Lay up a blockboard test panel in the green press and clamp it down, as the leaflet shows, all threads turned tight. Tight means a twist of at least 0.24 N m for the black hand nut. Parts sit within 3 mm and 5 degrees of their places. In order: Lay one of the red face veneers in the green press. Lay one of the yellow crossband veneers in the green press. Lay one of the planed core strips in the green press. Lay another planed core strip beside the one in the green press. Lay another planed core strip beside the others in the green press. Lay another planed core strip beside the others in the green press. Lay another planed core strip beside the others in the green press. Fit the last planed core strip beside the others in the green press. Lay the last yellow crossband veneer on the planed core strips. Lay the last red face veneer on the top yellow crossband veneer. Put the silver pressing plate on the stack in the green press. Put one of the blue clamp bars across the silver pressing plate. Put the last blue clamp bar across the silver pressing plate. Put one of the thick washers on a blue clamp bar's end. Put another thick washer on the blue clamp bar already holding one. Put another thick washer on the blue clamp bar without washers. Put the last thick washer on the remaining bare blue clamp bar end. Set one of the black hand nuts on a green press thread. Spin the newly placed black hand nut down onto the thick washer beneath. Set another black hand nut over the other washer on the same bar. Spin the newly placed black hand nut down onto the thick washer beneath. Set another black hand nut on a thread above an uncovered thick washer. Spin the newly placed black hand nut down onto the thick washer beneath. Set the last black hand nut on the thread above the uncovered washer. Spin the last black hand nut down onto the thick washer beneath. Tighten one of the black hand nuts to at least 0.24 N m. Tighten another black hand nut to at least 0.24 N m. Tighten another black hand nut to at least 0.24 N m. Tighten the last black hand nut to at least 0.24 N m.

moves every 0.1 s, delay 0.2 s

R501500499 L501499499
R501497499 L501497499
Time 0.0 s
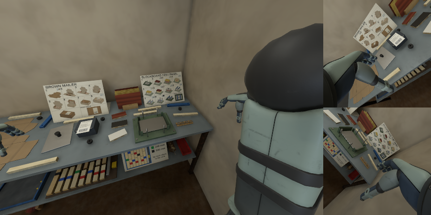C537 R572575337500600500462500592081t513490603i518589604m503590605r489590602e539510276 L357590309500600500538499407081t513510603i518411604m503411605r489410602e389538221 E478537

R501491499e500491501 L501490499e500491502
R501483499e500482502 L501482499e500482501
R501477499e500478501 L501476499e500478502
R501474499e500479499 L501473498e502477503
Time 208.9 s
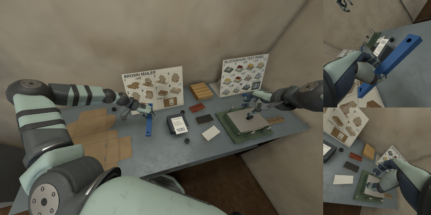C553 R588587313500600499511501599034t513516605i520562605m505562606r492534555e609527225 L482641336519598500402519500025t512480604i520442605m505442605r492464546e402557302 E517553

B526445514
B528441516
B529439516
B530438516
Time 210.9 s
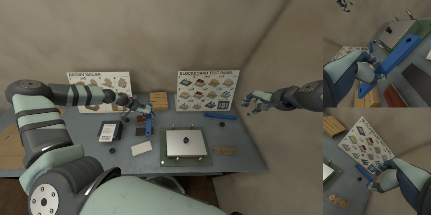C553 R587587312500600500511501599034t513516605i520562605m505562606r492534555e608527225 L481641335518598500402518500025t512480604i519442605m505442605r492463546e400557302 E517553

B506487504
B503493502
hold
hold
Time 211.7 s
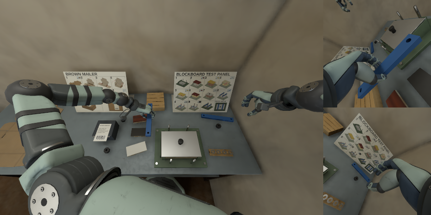C553 R587586312500600500511500599034t513516605i520562605m505562606r492534555e611527226 L481641336519598500402519500025t512480604i519442605m505442605r492463546e403557302 E517553

hold
hold
hold
L502492497
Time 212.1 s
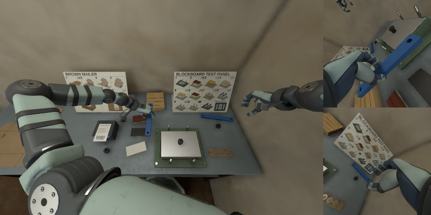C553 R587587312500600499511501599034t513516605i520562605m505562606r492534555e611527226 L481641336519598500402519500025t511480604i519442605m506442605r492463546e403557302 E517553

L506486493
L515486482
L525489472
L531495465
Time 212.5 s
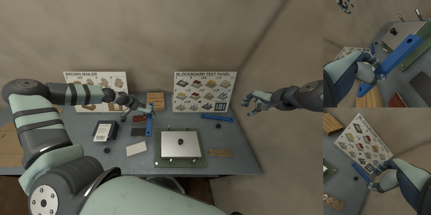C553 R587587312500600499511501599034t513516605i520562605m505562606r492534555e611527225 L483638333519598500402519500025t511480604i519443605m506442605r492463546e403556301 E517553

L534500462
L535503462
L534504462
L531504464
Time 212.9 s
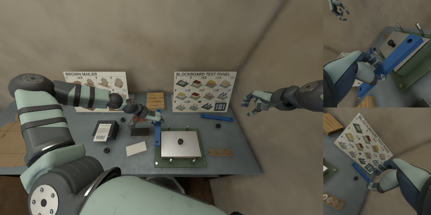C553 R587587312500600500511500599034t513516605i520562605m505562606r492534555e611527226 L497637318518598500402518500025t511480604i519442605m506442605r492463546e407554305 E517553

L528504468501500499500e527508516
L520502477e520506512
L511500485
L505500492
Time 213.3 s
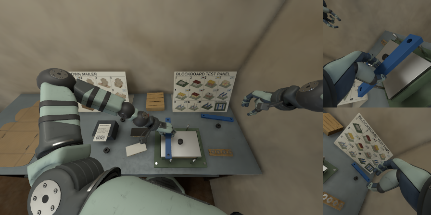C553 R587586312500600499511501599034t513516605i520562605m505562606r492534555e610527226 L510639304519598500402519500025t511480604i519442605m506442605r492463546e419554312 E517553

L502500496
L501499498t503479494
hold
hold
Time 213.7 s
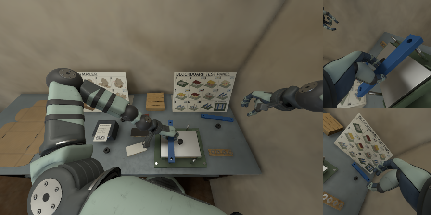C553 R587587312500600500511500599034t513516605i520562605m505562606r492534555e611527226 L513640301519598501402519500025t511480604i519442605m506442605r492463546e423556315 E517553

L499498499
hold
hold
hold
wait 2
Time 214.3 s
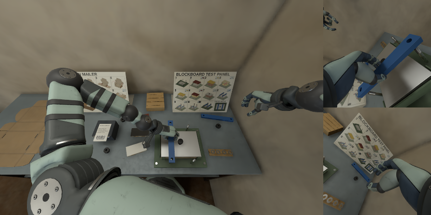C553 R587587312500600500511500599034t513516605i520562605m505562606r492534555e611527226 L513640301519598500402519500025t512480604i519443605m506442605r492463546e423556315 E517553

hold
L497504499498499500500
L495508499497498500500
L496509500
L498508500
L500505499
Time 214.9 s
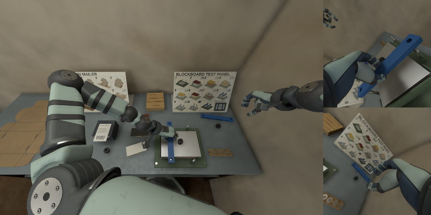C553 R587587312500600500511500599034t513516605i520562605m505562606r492534555e611527226 L512642301519598498402519498025t512480604i519443605m506442605r492463546e423557315 E517553

L500502498
hold
hold
hold
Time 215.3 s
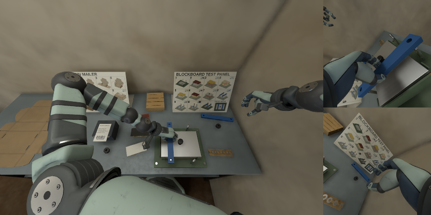C553 R587587312500600500511500599034t513516605i520562605m505562606r492534555e611527226 L512645301519598498402519498025t512480604i519443605m506442605r492463546e423560315 E517553

hold
hold
L499499499
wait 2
L499505499
L499512499
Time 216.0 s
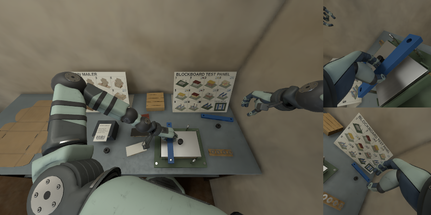C553 R587587312500600500511500599034t513516605i520562605m505562606r492534555e611527226 L512645301519598498402519498025t512480604i519443605m506442605r492463546e423560315 E517553

L499515499
L499515499t503484496i500508498m499507498
L499509499t501494499i500503499m500502499
Lt500501500i500499500m500499500
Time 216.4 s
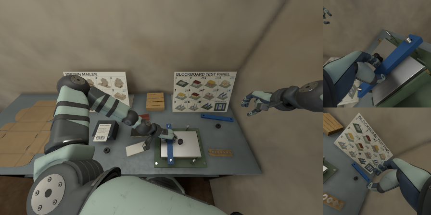C553 R587587312500600500511500599034t513516605i520562605m505562606r492534555e611527226 L512651301519598498402519498025t512480604i519443605m506442605r492463546e424563316 E517553

hold
Li499499500
Lt500501500m500499500
Lt500503500i500497500m500497500
Lt500505500i500496500m500495500
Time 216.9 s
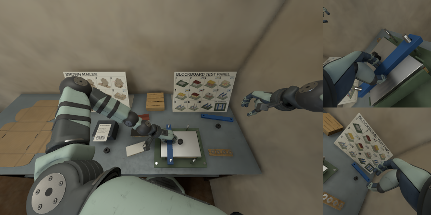C553 R587587312500600500511500599034t513516605i520562605m505562606r492534555e611527226 L512652301519598498402519498029t511482604i519440605m506440605r492463546e425565317 E517553

L500500499i500497500m500497500
Lt500504500i500499500m500499500
hold
Lt501503500i500501500
hold
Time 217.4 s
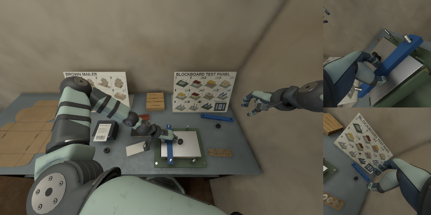C553 R587587313500600500511500599034t513516605i520562605m505562606r492534555e611527226 L512652301519598498402519498036t511485604i519437605m506436605r492463546e425565317 E517553

hold
L499488499
L498475500500499500500
L495463505500494500500t500499500r500501503
L490457511500490501500t500498500i500499500r500503505e481468484
L484457518500486503500t500497500r500502506e477468479
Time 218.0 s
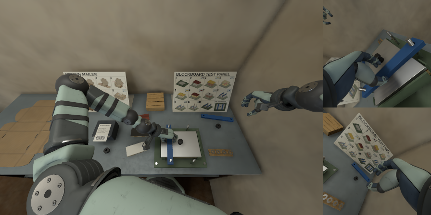C553 R587587312500600499511501599034t513516605i520562605m505562606r492534555e611527226 L512647301519598498402519497038t512488604i519438605m506437605r492463546e423561316 E517553

R499501500t500499500i500501500m500501500 L479461523500483503500i501499500r500501505e477470476
R502507507t500496500i500504500m500504500 L478466526500482503500r500500504e480474476
R506515515i500504500 L479470526499482503500
R509526523 L480471525499482503500
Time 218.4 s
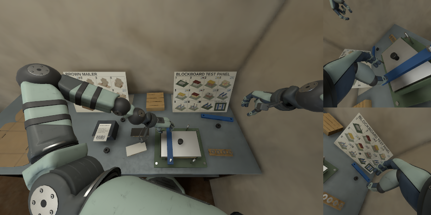C553 R587587313500600500511500599034t513516605i520562605m505563606r492534555e611527226 L505628310516599502404516477036t512485604i519437605m506437605r492466553e413547307 E517553

R512533530500501500500 L481472525499482503500
R513535533 L481473524499482503500
R512535533501501500500 L480473523498482503500
R512535532 L479472523498482503500
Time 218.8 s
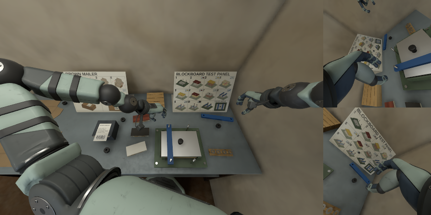C553 R591598323500600499512501599041t512513605i520566605m505566606r492534555e611530236 L496615321510599504414511451036t512485604i520437605m506437605r492466555e407538297 E517553

R512535532501501499500 L479471524498482503500
R512536532501502499500 L479470525498482503500
R512537531 L478469527498482503500
R511539528501501500500 L478469527498484503500
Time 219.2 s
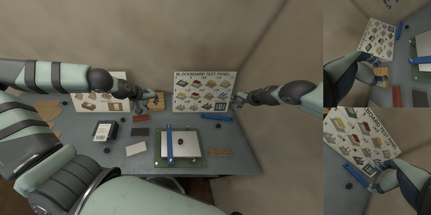C553 R597614338500600499514501599041t512512605i520566605m505566606r492534555e608537251 L487603332505600503430506429036t512485604i520437605m506437605r492466555e406530290 E517553

R509541524501501500500 L479470525498486502500
R507545519501501500500 L484477518499490501500
R505546514502501500500 L490486511500495501500
R503544507e495535516 L494493505500497501500
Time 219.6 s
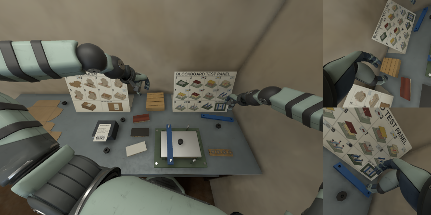C553 R601632350500600499516501599041t512512605i520566605m505566606r492534555e604548264 L477590344501600500450501413036t512485604i520437605m506437605r492466555e408524285 E517553

R501540502501501500500e496533512 L497496502
R500529500
R500517499
R500509499
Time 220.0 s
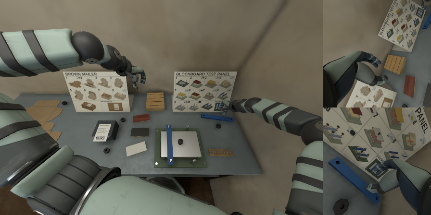C553 R603652355500600500517500599041t512512605i520566605m505566606r492534555e602563271 L474586348500600500455500411036t512485604i520437605m506437605r492466555e409523284 E517553

R500504499
R500501499
L500499499
hold
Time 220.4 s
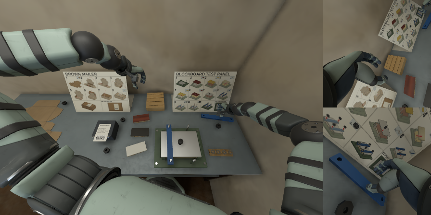C553 R603657355500600500517500598041t512512605i520566605m505566606r492534555e601567273 L474586348500600500455500411036t512485604i520437605m506437605r492466555e409523284 E517553

hold
R501513495
R502526493500499500500
R501528494
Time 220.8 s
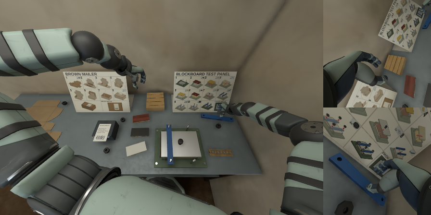C553 R603658355500600501517499598041t512512605i520566605m505566606r492534555e601567273 L474586348500600500455500411036t512485604i520437605m506437605r492466555e409523284 E517553

R500522497500499500500
R500512498
hold
hold
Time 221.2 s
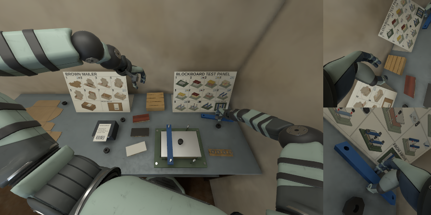C553 R604669353500600500516500599041t512512605i520566605m505566606r492534555e600574274 L474586348500600500455500411036t512485604i520437605m506437605r492466555e409523284 E517553

Rt500503500i500498500m500498500
R500499499t500507500i500495500m500494500
Rt500510500i500492500m500491500
Rt500511500i500490500m500489500
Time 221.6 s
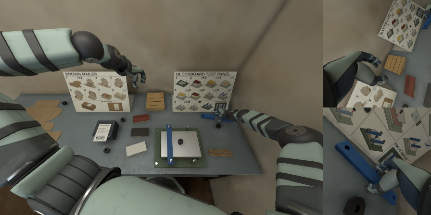C553 R604669353500600500516500599039t513514605i520565605m505565606r492534555e600575274 L474586348500600500455500411036t512485604i520437605m506437605r492466555e409523284 E517553

Rt500504500i500494500m500497500
Rt500503499i500498499m500497498
Rt501512496i499495498m500494497r500500498
Rt502521493i499492497m500490496
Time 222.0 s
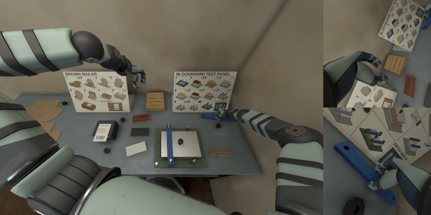C553 R604669353500600500516500599027t512519605i520559606m505559606r492534555e600575274 L474586348500600500455500411036t512485604i520437605m506437605r492466555e409523284 E517553

Rt502522493i499490497m500489496r500500497
hold
Ri499490498r500500498
Rm499489496r500500498
Rr500500498
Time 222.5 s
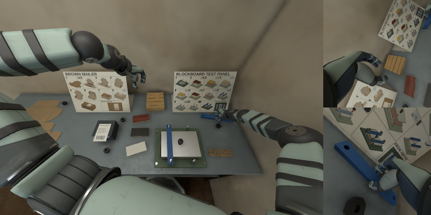C553 R604670353500600500516500599025t513521604i520559605m506559605r492534551e600575274 L474586348500600500455500411036t512485604i520437605m506437605r492466555e409523284 E517553

hold
Rr500500498
hold
R500498500
Rr500501499
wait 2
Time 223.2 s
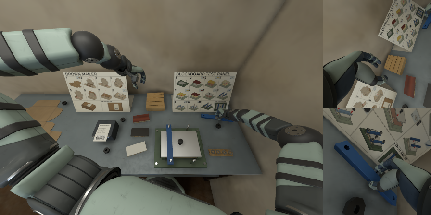C553 R604670353500600500516500599025t513521604i520559605m505558605r492534549e600575274 L474586348500600500455500411036t512485604i520437605m506437605r492466555e409523284 E517553

R499488498500502500500r500501499
R499477497500505500500
R499470494501515500500
R498469489500525500500
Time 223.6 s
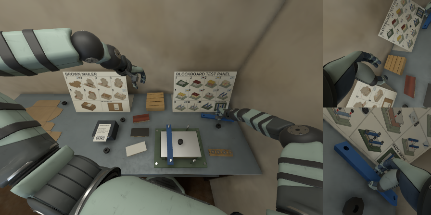C553 R604667353500600500518500598025t513521604i520559605m505558605r492536548e600574273 L474586348500600500455500411036t512485604i520437605m506437605r492466555e409523284 E517553

R497471486500530500500e497483502
R497476485500530500500e495490504
R497480485499530500500 Le500503504
R497481485499531500500
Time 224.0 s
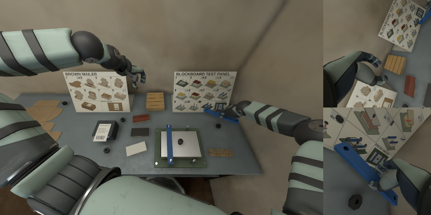C553 R603654349500600500553500585025t512521604i520559605m505558605r492536547e601564272 L474586348500600500455500411036t512485604i520437605m506437605r492466555e409523284 E517553

R497482484500531499500
R497482483500531499500
R496483483499531500500
R496483482499531500500e472492516
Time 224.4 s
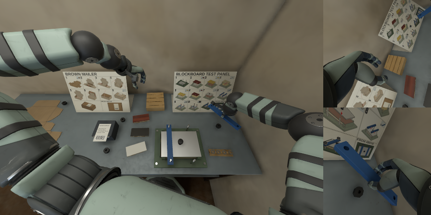C553 R602647342500600501585500553025t512521604i520559605m505559605r492536547e596561275 L474586348500600500455500411036t512485604i520437605m506437605r492466555e409524284 E517553

R497482482500531500500e468486516
R497480482500531500500e469486513
R496480481500529500500e473488510
R497481482500525499500e478489506
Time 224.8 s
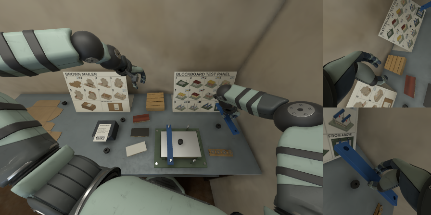C553 R601639335500600500600500509025t512521604i520559605m505558605r492536547e586556281 L474586348500600500455500411036t512485604i520437605m506437605r492466555e409524284 E517553

R498485485500518500500e485492504
R499490489500511500500e490494502
R500494493500506500500e492496502
R500497496499503500500e494499501
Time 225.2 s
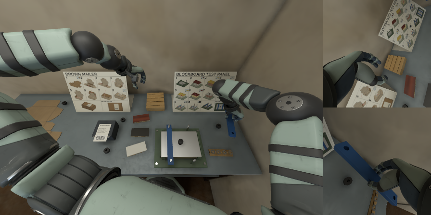C553 R600633329500600500597500476025t512521604i520559605m505558605r492536547e578551283 L474586348500600500455500411036t512485604i520437605m506437605r492466555e409524284 E517553

R500498497e496502502
Re498502501
hold
hold
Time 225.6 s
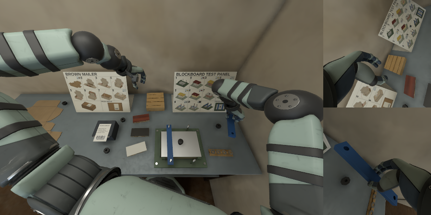C553 R599632328500600499596499472025t512521604i520559605m505558605r492536547e576549283 L474586348500600500455500411036t512485604i520437605m506437605r492466555e409524284 E517553

hold
hold
R500499498
hold
R500499497
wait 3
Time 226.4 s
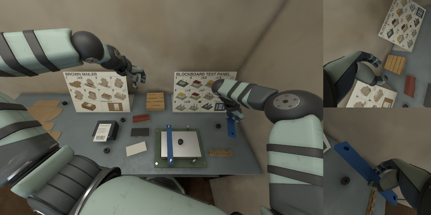C553 R599632327500600499596499472025t512521604i520559605m505558605r492536547e576549283 L474586348500600500455500411036t512485604i520437605m506437605r492466555e409524284 E517553

B493502505
B481504514
R498497496501500500500 B468507524
B457509532
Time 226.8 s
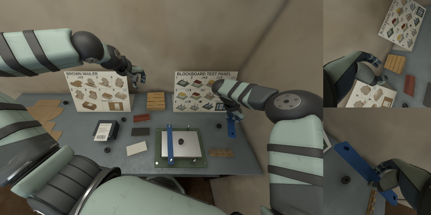C553 R599632327500600499596500472025t512521604i520559605m505558605r492536547e575549282 L474586348500600500455500411036t512485604i520437605m506437605r492466555e408524283 E517553

B448511537
B443512541
B441512543
B442512543
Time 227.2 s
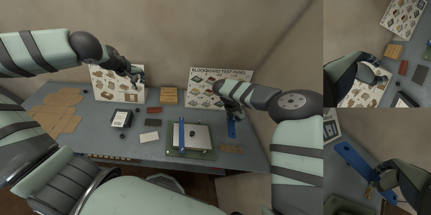C553 R599632327500600500596500472025t512521604i520559605m505558605r492536547e580548284 L473586347500600500455500411036t512485604i520437605m506437605r492466555e411524287 E517553

B447511539
B455509534
B464507527
B476505518
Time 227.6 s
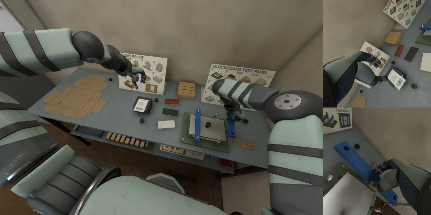C553 R600632328500600500596500472025t512521604i520559605m505558605r492536547e580549285 L474586349500600500455500411036t512485604i520437605m506437605r492466555e412524289 E517553

B489503508
hold
hold
Rt503521493i498489497m500490497
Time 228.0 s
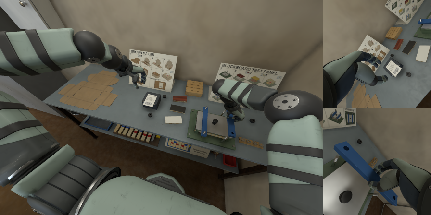C552 R600632329500600500596500472025t512521604i520559605m505558605r492536547e577550285 L475586349500600500455500411036t512485604i520437605m506437605r492466555e411524287 E517553

hold
hold
hold
hold
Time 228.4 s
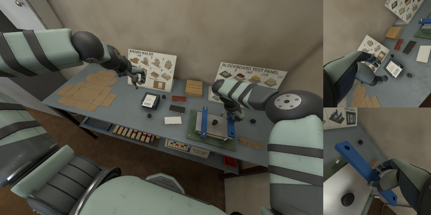C553 R599632327500600500596500472025t513521604i519559605m505559606r492536547e576549282 L474586348500600500455500411036t512485604i520437605m506437605r492466555e408524284 E517553

hold
hold
R501507500
R501513500e493508505
